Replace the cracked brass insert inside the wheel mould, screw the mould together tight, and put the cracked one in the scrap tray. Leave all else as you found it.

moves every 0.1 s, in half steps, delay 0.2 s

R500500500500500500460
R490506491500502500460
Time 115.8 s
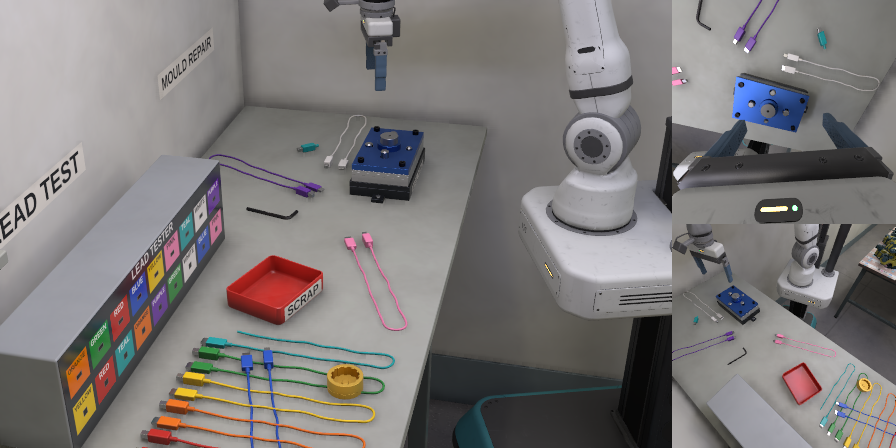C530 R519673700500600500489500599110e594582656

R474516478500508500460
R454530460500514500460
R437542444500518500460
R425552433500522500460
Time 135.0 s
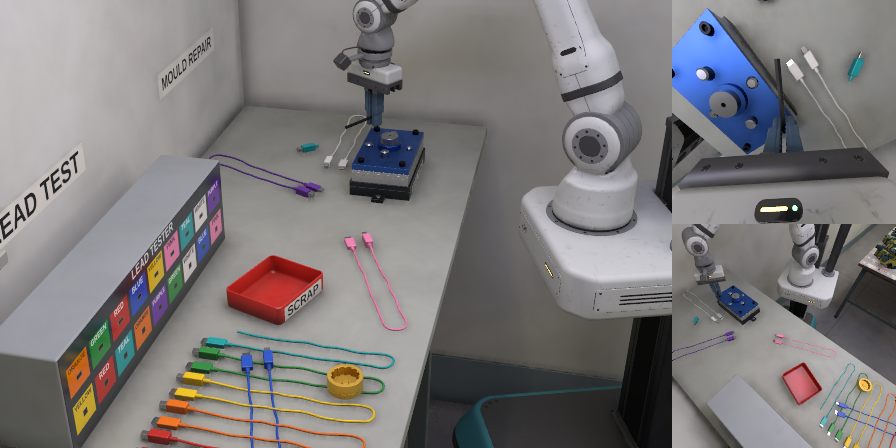C530 R518702711500600500427500568005e581589668

R504502499500408500500
R506502499500388500500
R508502502500376500500
R508502502500382500500
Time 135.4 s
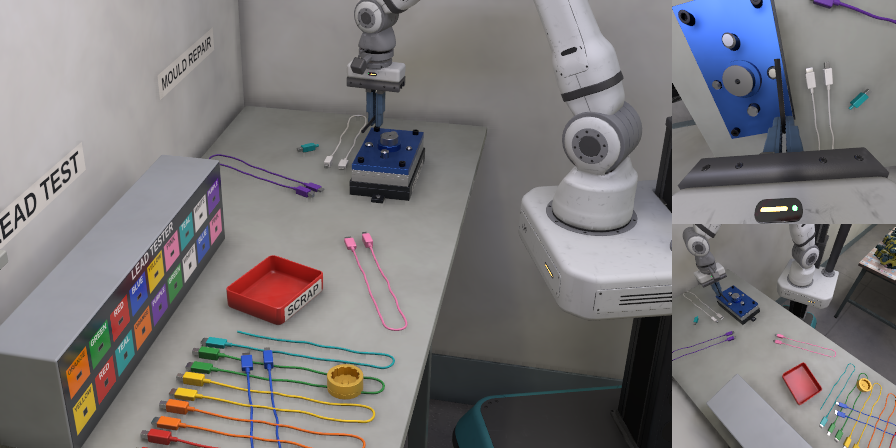C530 R519702710500600500403500525005e581589668

R503502503500424500500
R500502502500470500500
hold
hold
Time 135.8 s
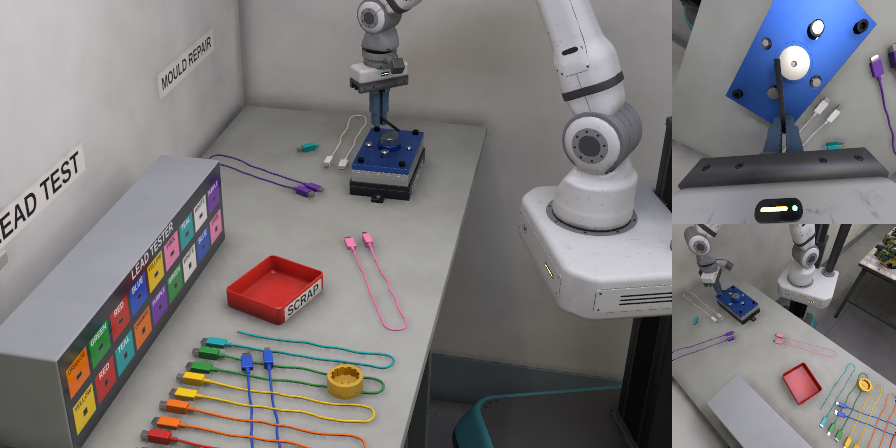C530 R521702710500600500412500453005e582588667

R498502500500504502500
R498500500500508502500
R498494500
R498486500
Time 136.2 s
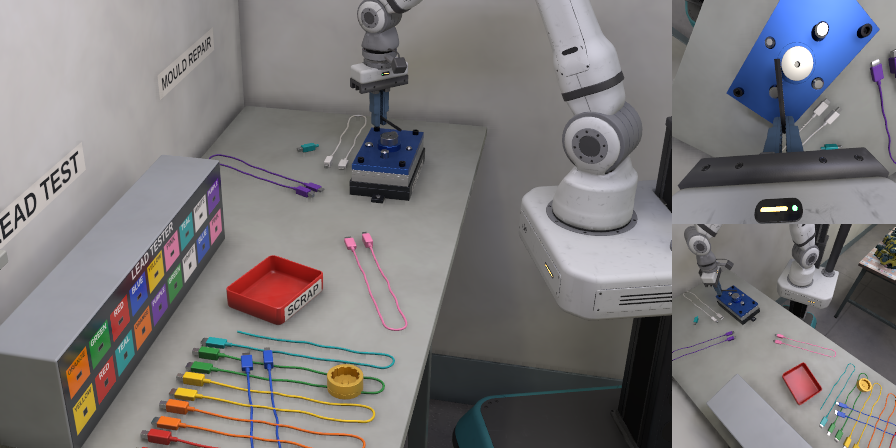C530 R521702710500600500412500453005e582588667

R497472495500506500500
R493464484500516500500
R483474451500544500500
R472490417500576500500
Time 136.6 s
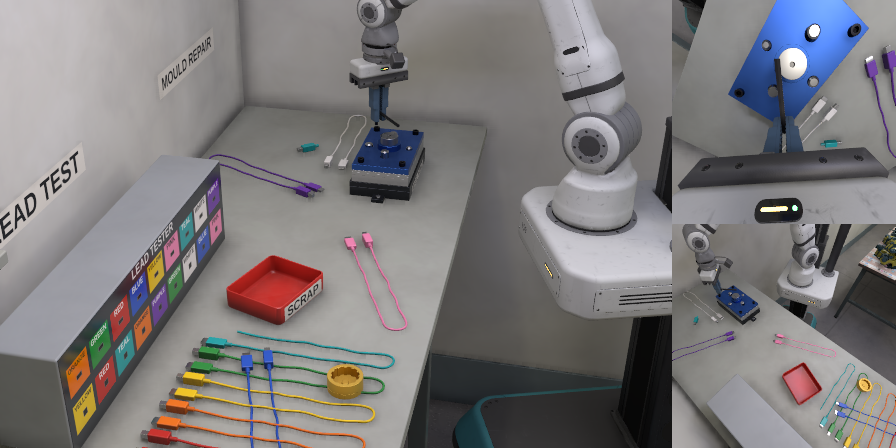C530 R520698710500600500410500457005e583587666

R463502395500596498500
R461506388500604500500
R462508392500602500500
R468506402500592500500
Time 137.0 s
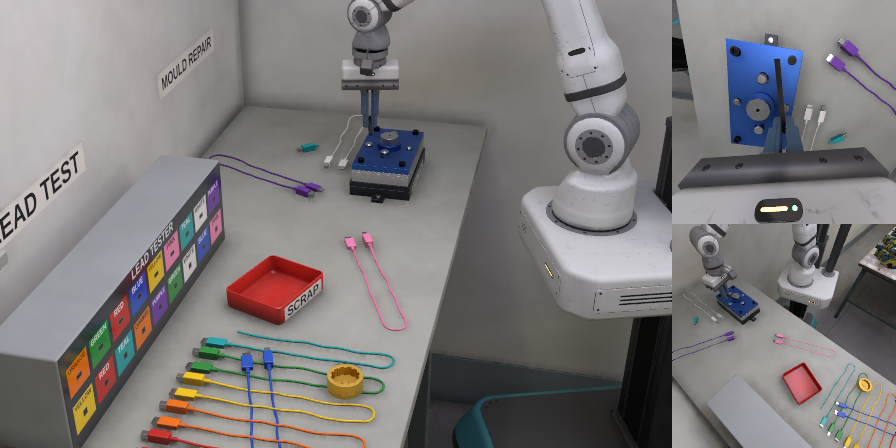C530 R515696692500600500401500510005e584586660

R476504427500570500500
R485502451498548500500
R491502477498524501500
hold
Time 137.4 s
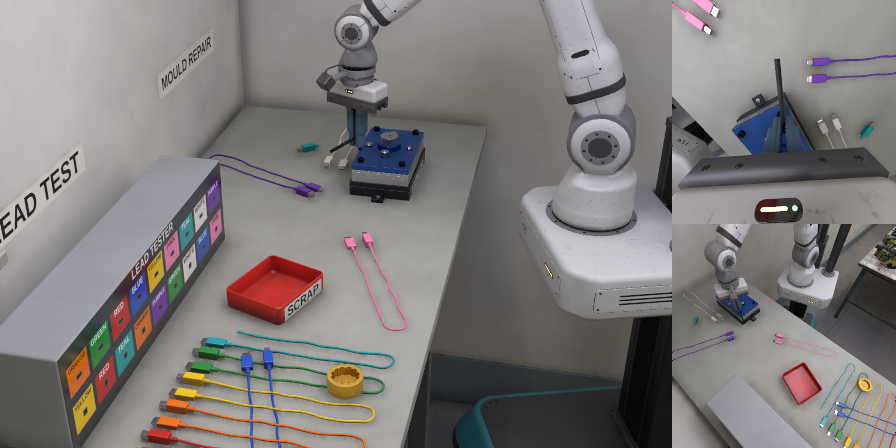C530 R509697674500600501423500563005e582585653

R500500500500502500500
hold
hold
hold
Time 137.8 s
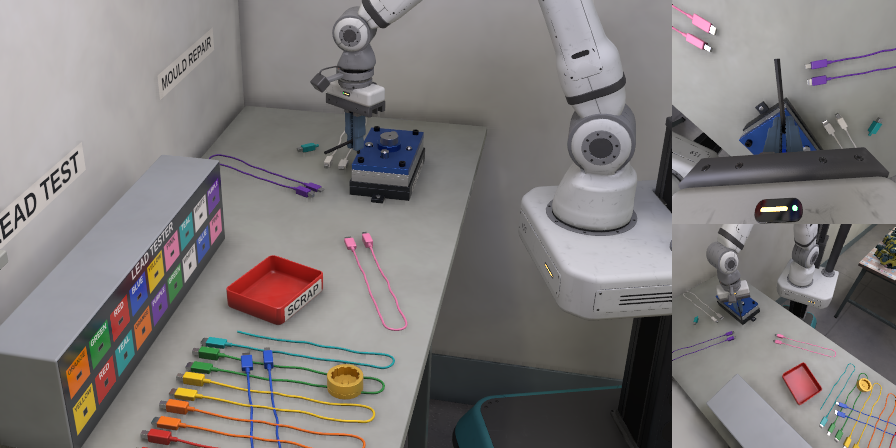C530 R508698672500600500428500569005e581586652

hold
hold
R505508503
R509516506
R507514506
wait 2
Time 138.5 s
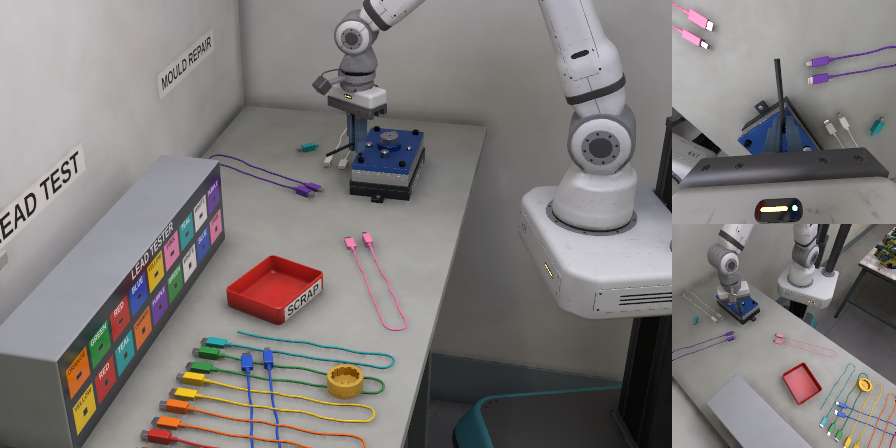C530 R509700673500600500428500569005e581586653

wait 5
R500502498
R500508498
R502514500
hold
R500504500
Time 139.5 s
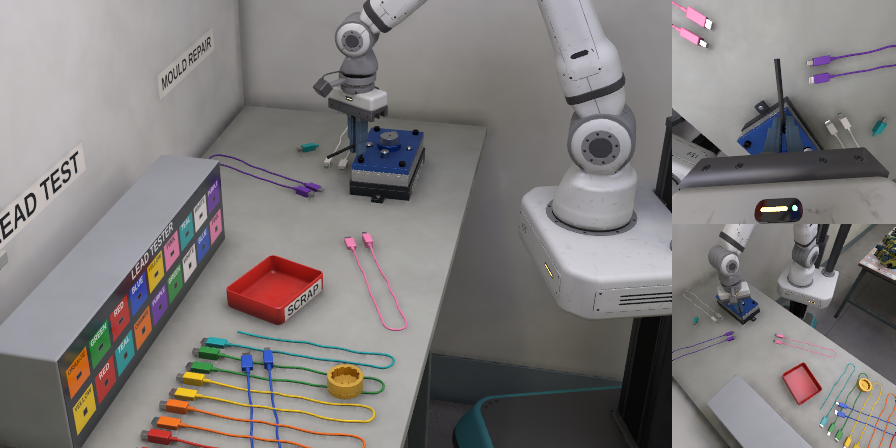C530 R509701673500600500428500569005e580586653

hold
hold
R500500498500482500500
R502500499500462500500
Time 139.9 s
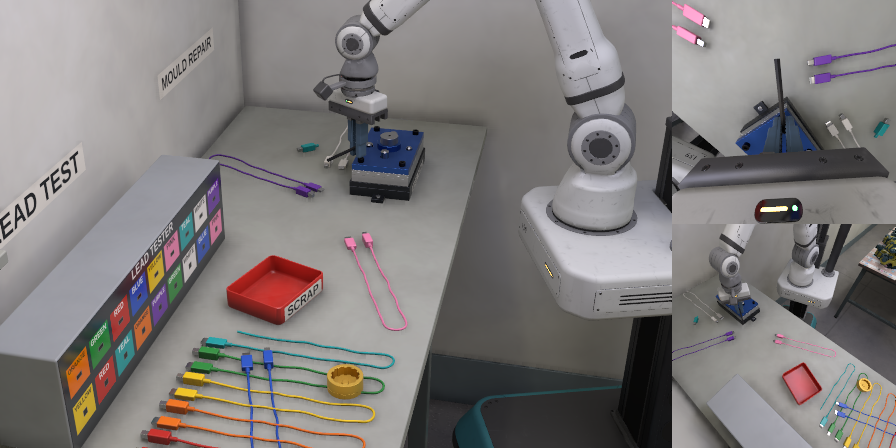C530 R509702673500600500428500569005e580586653

R502500499500444500500
R505500497500430500500
R507500497500408500500
R508500500500390500500
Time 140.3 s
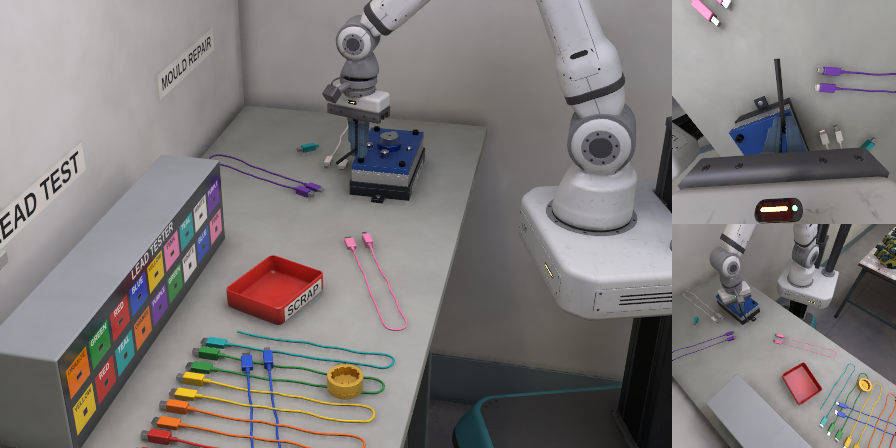C530 R510702673500600500410500545005e580586653

R508500500498378500500
R508500502498384500500
R504500501500426500500
R502500500500470500500
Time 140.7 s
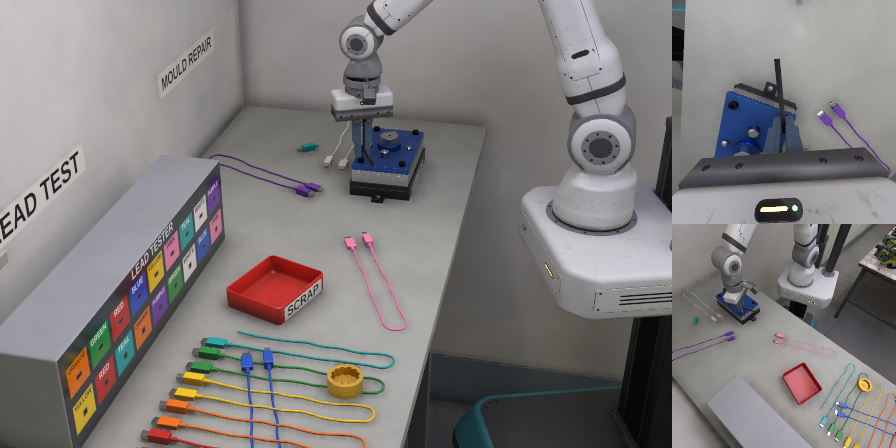C530 R511702673500600500405500468005e581586653

hold
hold
R498500500500506500500
R498500500500510500500
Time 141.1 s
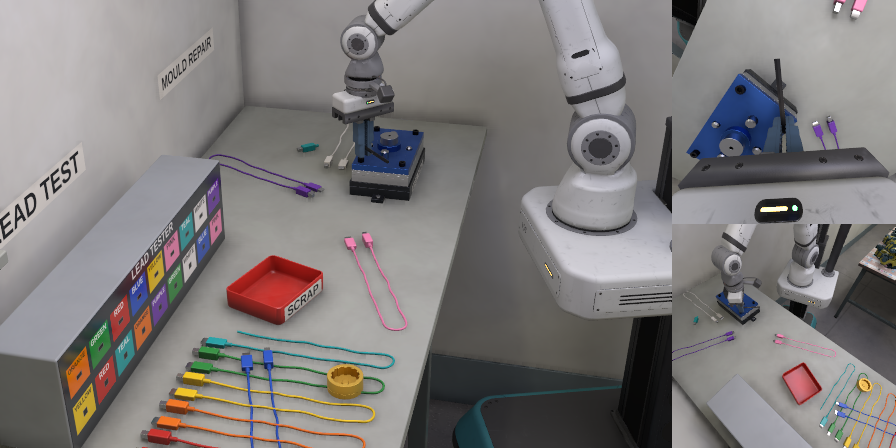C530 R512702673500600500415500447005e582585653

R498494500
R500486500500504502500
R502474499500508502500
R509470498500520500500
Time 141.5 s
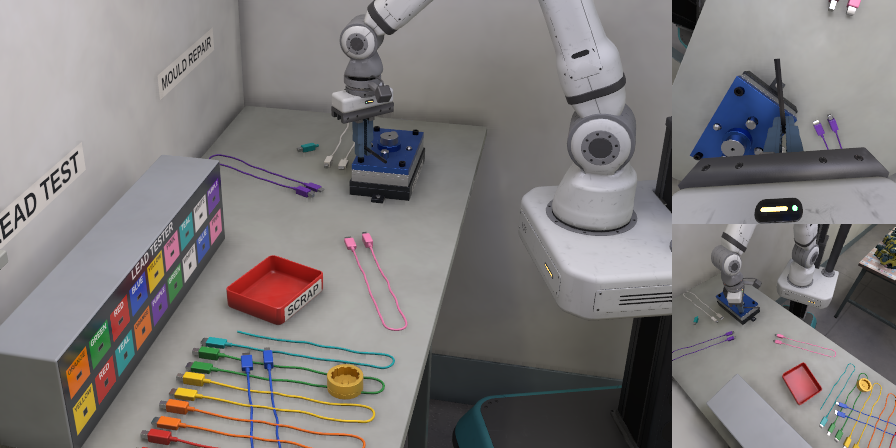C530 R512701673501600500413501451005e582586653

R522480493500552500500
R538494488500582500500
R547502484500600500500
R547502482500604498500
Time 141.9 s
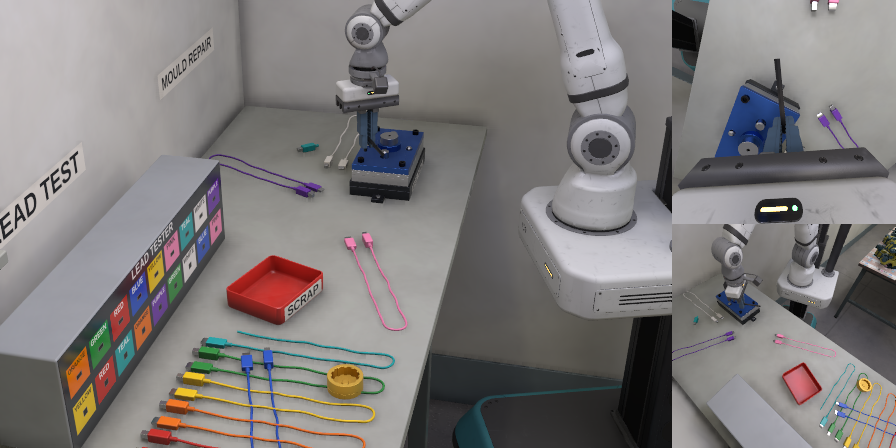C530 R515697672500600500403500475005e586584651

R545504484500602498500
R540502487500592498500
R531502491500568500500
R520502492500544500500
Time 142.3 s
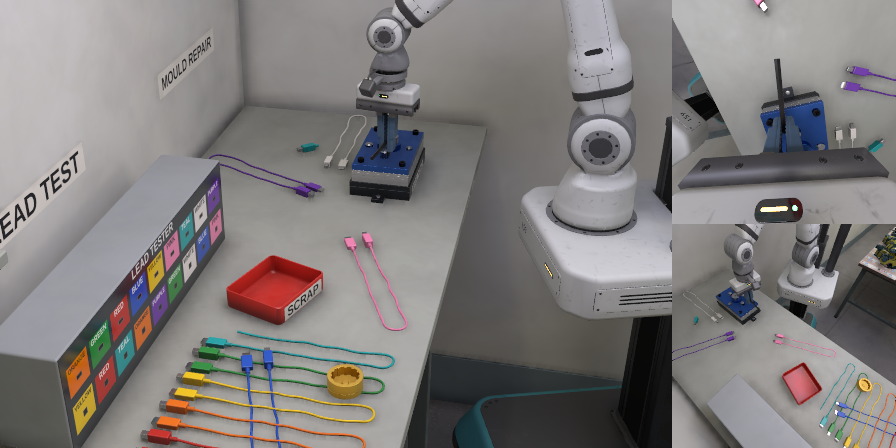C530 R524697669500600500411500546005e594581649

R509500496500524500500
hold
hold
hold
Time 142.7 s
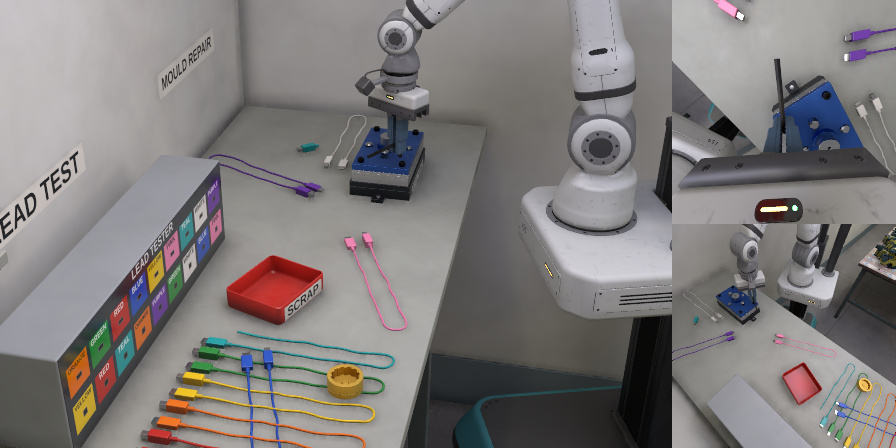C530 R528697667500600500428500569005e597580648

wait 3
R505510503
R509518506
R509514504
hold
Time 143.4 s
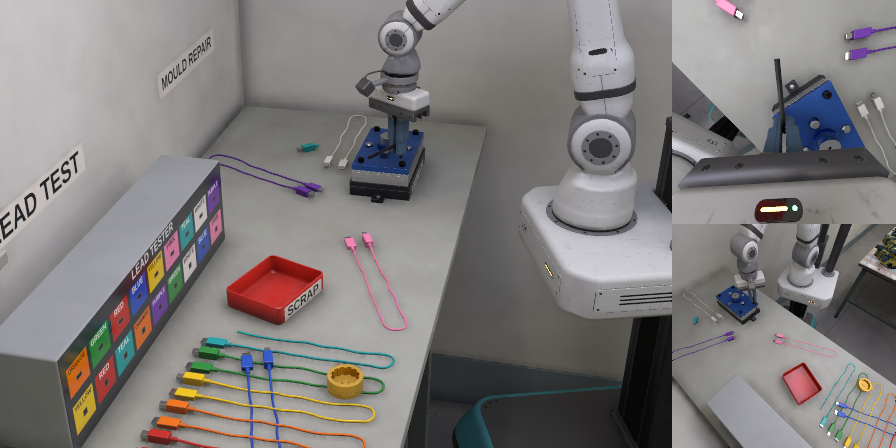C530 R528699668500600500428500569005e597581648

hold
hold
hold
hold
hold
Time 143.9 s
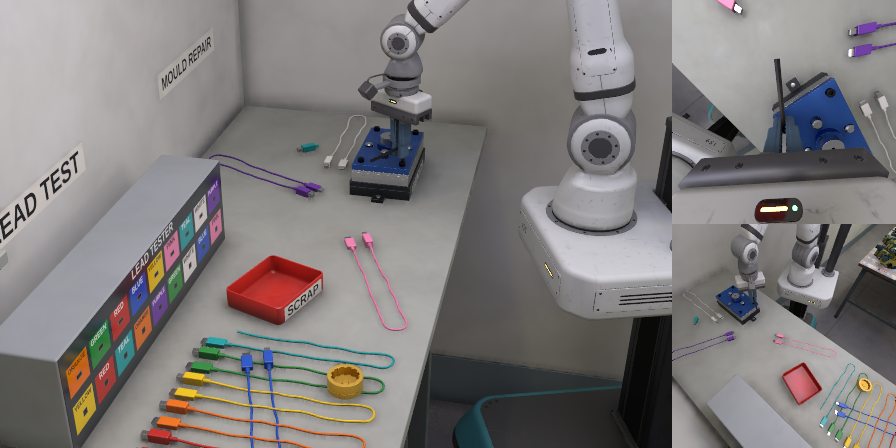C530 R529700668500600500428500569005e597581648

R498500501
hold
R500502500
R500504500
R500508500
R500510500
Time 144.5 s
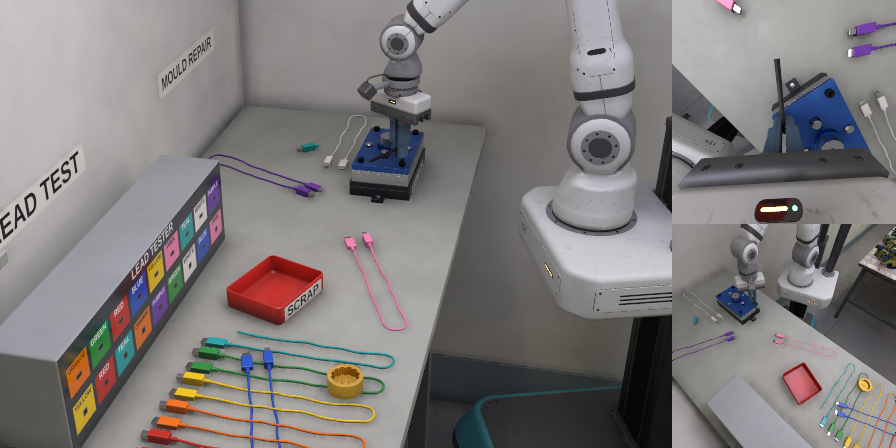C530 R529700668500600500428500569005e596581648

hold
R500504500
hold
hold
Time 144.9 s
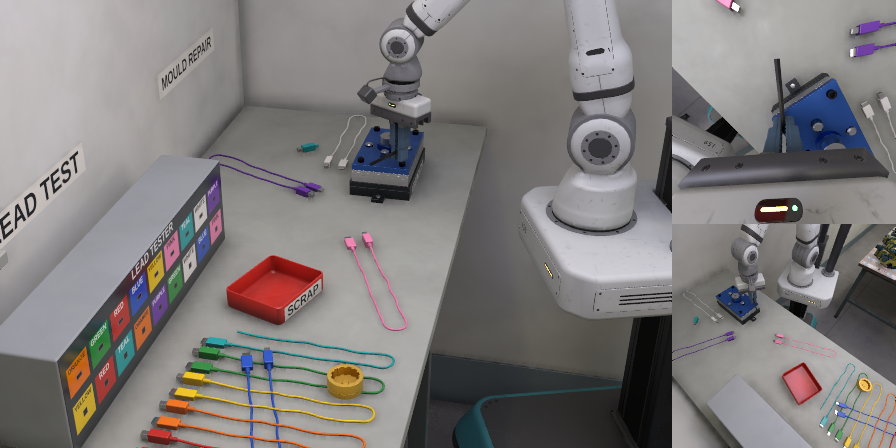C530 R529702668500600500428500569005e595581649

R500500500500482500500
R502500499500462500500
R502500499500444500500
R504500499500430500500
R506500499500408500500
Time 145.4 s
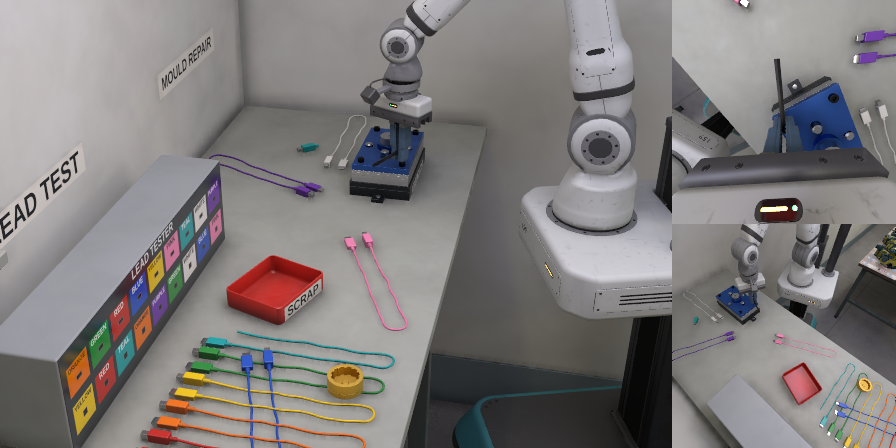C530 R529702668500600500420500560005e595581649

R506500499500390500500
R508500502500378500500
R507500504500384500500
R503500503500426500500
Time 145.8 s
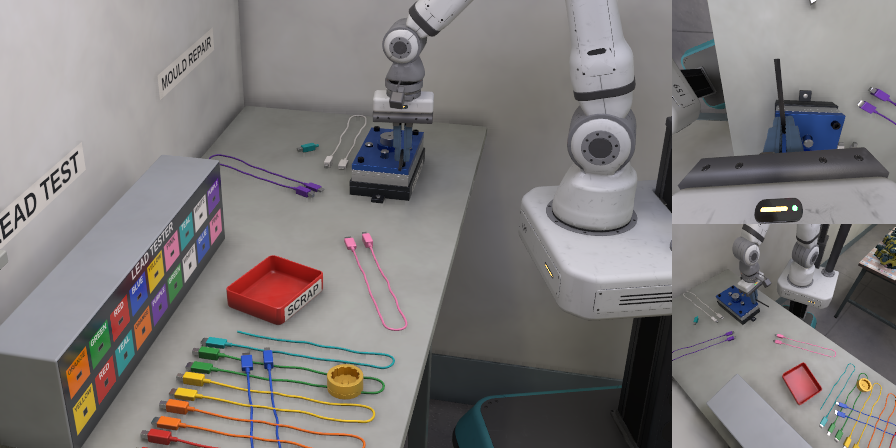C530 R530702668500600500400500501005e596581648

R500500502500470500500
hold
hold
R498500501500506502500
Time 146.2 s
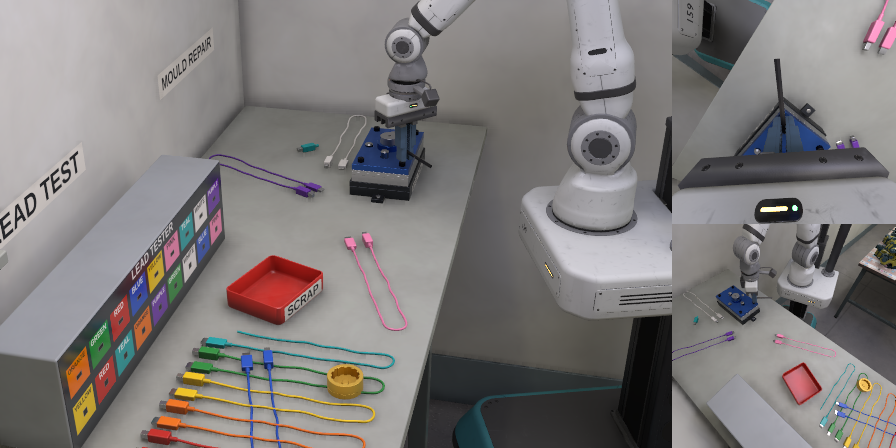C530 R532702668500600500415500448005e597581648

R498500501500510502500
R498494501502510500500
R498484501
R500468502
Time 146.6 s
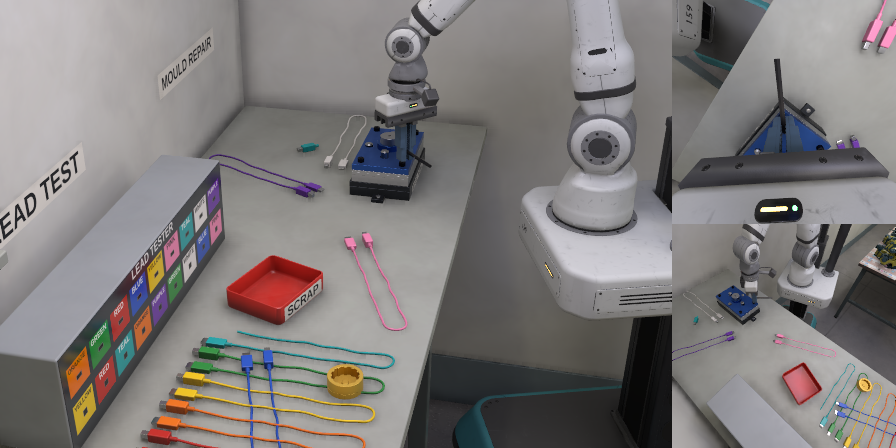C530 R531702668500600499413500450005e597581648

R501458502500504502500
R508460510501512504500
R517472523504526507500
R535506545509548512500
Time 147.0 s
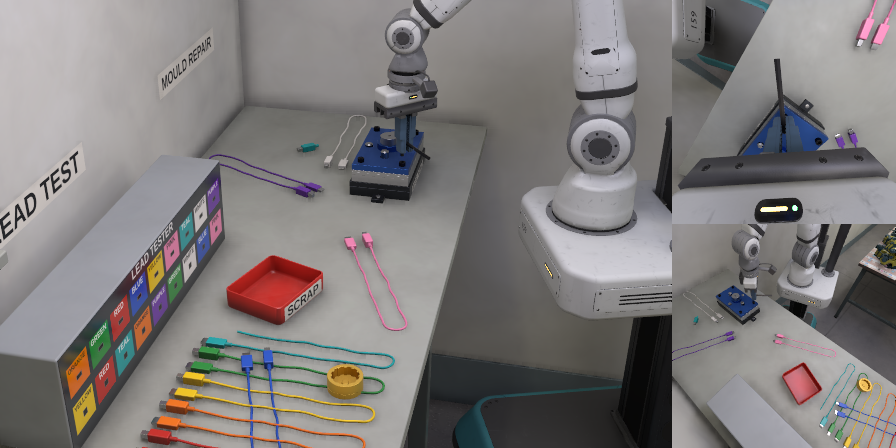C530 R531696668500600500412500452005e601580647

R551538563515570516500
R560556576519580517500
R564560579523582514500
R561556572524576510500
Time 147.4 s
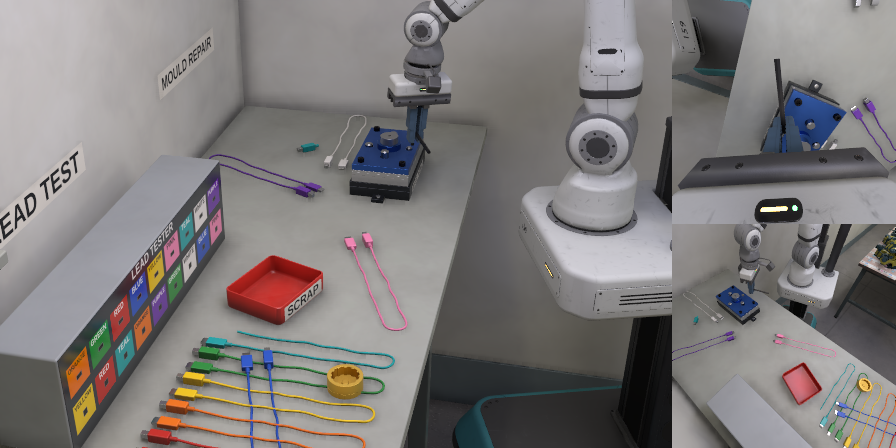C530 R538697677493599507402494482005e608579646

R557552565523570507500
R547552552518556504500
R531556536512536501500
R512546519506518499500
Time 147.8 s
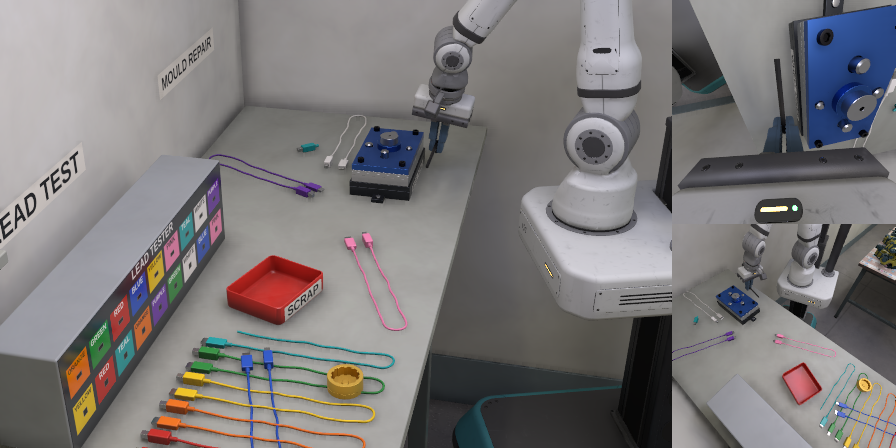C530 R550708692493596527407484534005e605579649

R503524507
R501504502502502500500
hold
hold
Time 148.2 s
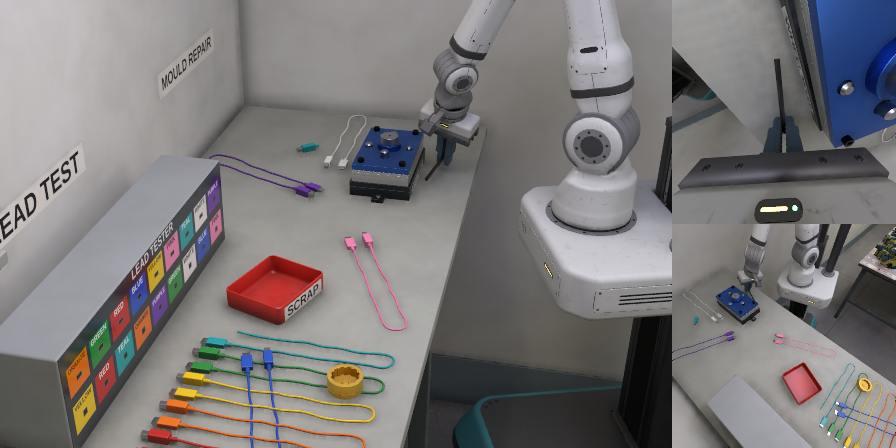C530 R554717697498595532415482549005e596581654

hold
hold
R500500498499500498539
R502500499497502495500
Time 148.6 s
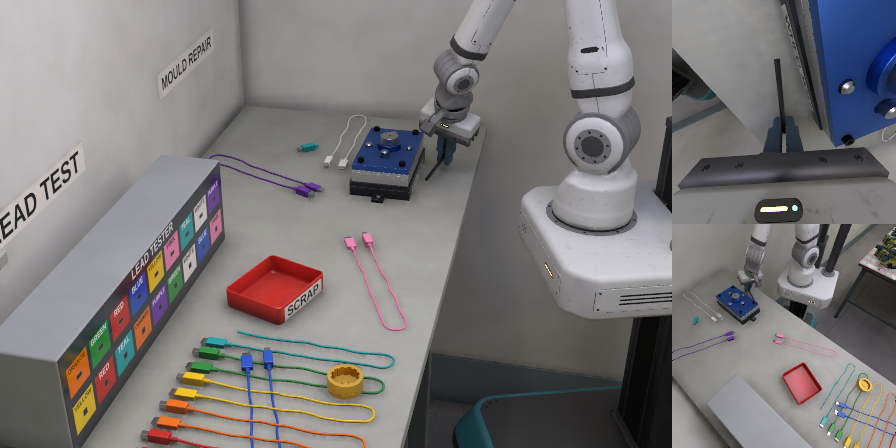C530 R554717697498594533415481549005e596581654

R505498497496502493500
R507498496496504493500
R509498496494504490500
R509498496493504488500
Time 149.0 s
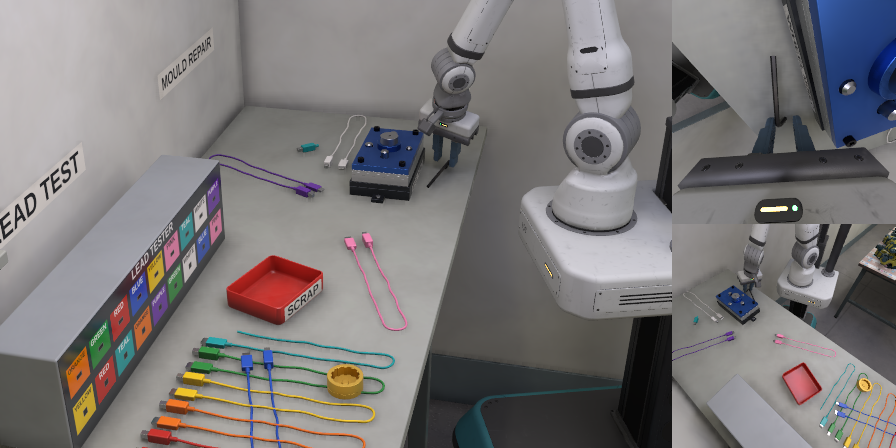C530 R555717697502595531415485550029e596581655

R505498497494502492500
hold
hold
hold
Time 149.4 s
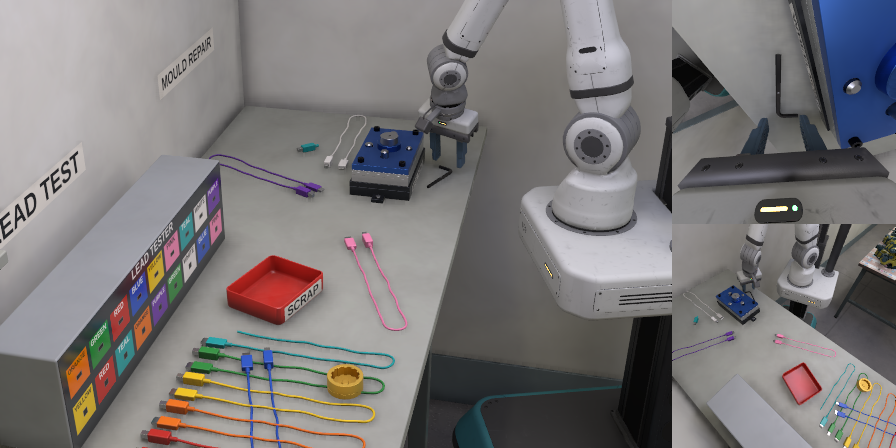C530 R556716696508596527415492552044e595582655

R500476500500500500460
R500452500500502500460
R497434503498510500460
R491434510496524501500
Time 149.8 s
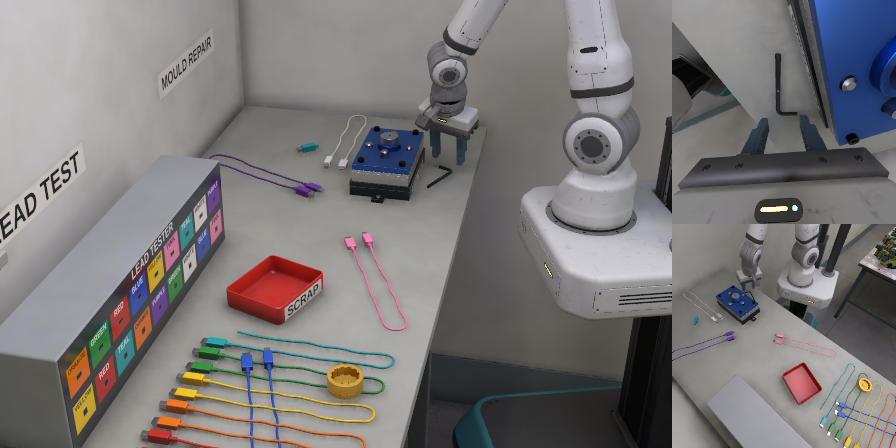C530 R556713696508596527415492552044e596581654

R482444524488554505465
R473458537483584510500
R464466547482598514500
R462468548486602517500
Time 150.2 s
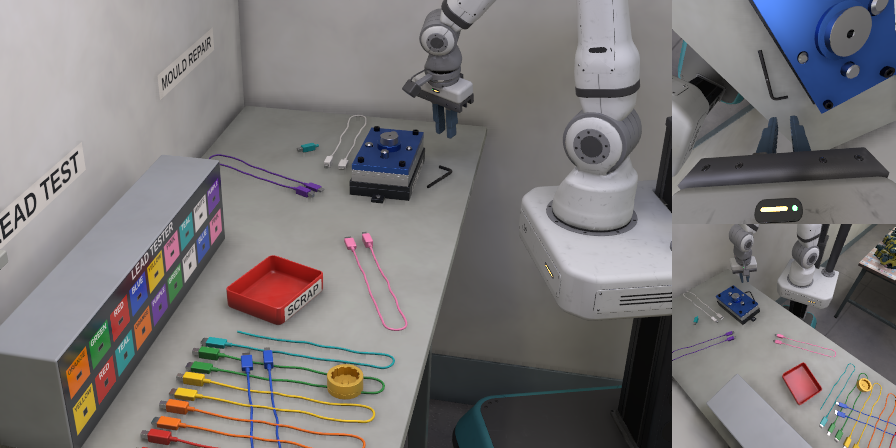C530 R554701699511598519433494574013e604580651

R462468547490600518500
R463474545493594519500
R472506532497566514500
R486536517500536508500
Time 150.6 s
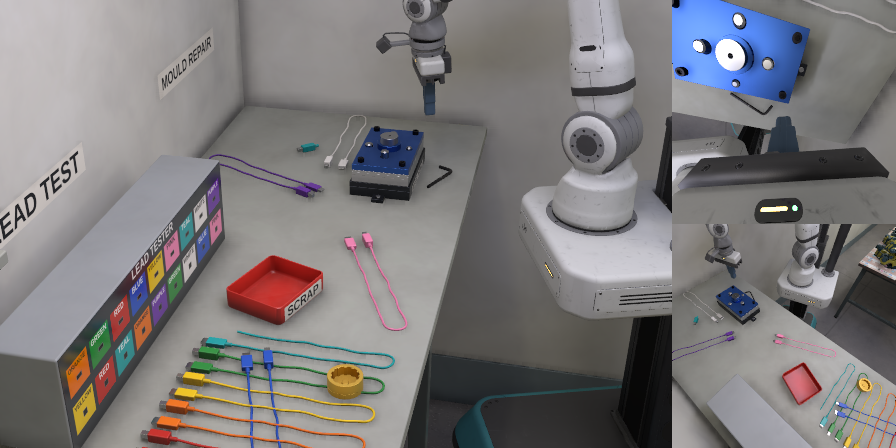C530 R546694709506600501499499600000e599581658

R494550507499514504500
R500542502
R502526500
hold
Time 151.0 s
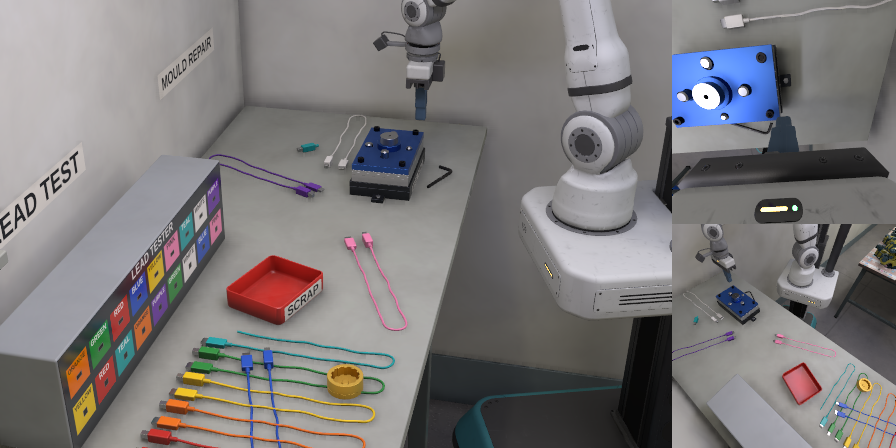C530 R543701712500600499524501597000e595583663

hold
hold
R502508499502500500500
R503516497
R503514497502500500500
